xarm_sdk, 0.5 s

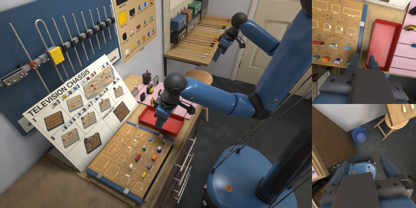R 456 -159 117, 30 0 -96, 0 -100 0, 94. L 402 450 109, 25 5 -97, 21 -98 0, 33. Base. Camera 64 842 707, 49 -53 -69, -76 -64 -4
right.set_servo_cartesian([455.9, -159.3, 116.9, 180.0, -17.2, 0.2])
right.set_gripper_position(850)
left.set_servo_cartesian([401.7, 449.6, 108.9, -179.9, -14.7, 11.9])
left.set_gripper_position(294)
base.move(0.0, 0.0, 0.0)

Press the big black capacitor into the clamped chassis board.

right.set_servo_cartesian([455.9, -159.2, 116.9, 180.0, -17.2, 0.2])
left.set_servo_cartesian([472.6, 346.2, 108.2, -180.2, -14.9, 11.9])
